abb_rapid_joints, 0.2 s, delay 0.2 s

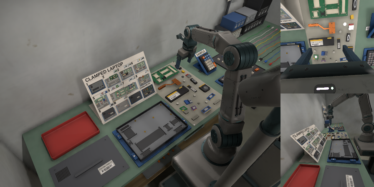R joints 28 13 11 96 -1 65 -20, 524 -143 225, 10 1 -100, 6 -100 0, 92. Torso joints 440. Base. Camera -131 597 986, 58 -37 -73, -56 -83 -2
MoveAbsJ [27.7,13.3,11.4,96.4,-0.6,65.3,-20.1], vmax, fine, tool0;
g_MoveTo 91.9;
Set_torso [439.9];
Set_base [0.0,0.0,0.0];

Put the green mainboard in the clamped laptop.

MoveAbsJ [24.2,28.3,10.6,85.1,-4.0,63.9,-16.7], vmax, fine, tool0;
g_MoveTo 84.0;
